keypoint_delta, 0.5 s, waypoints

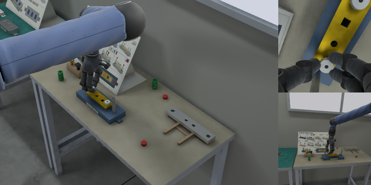R -213 1139 1460, -7 100 3, -45 0 -89, 13, tips 0 -18 177, 15 16 177, -15 19 178. Base. Camera 1221, 0 63 78, 100 0 0

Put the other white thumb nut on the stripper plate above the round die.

R499511500495499490506499512t500509496i500493497m500491497 B500500500
